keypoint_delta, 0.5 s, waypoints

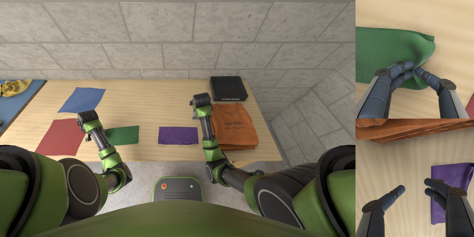R 118 679 460, 0 100 0, -2 0 -100, 40, tips 0 -29 146, 12 28 146, -12 28 147. L -512 756 330, 12 99 1, -99 12 -7, 0, tips 0 7 143, 12 -9 145, -12 -9 145. Base. Head 0 58. Camera 771, 0 85 53, 100 0 0

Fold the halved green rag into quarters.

R500500500500500496500500505t500500500i500500500m500500500 L515479501490500499491501499t500482490i500516492m500514493 B500500500
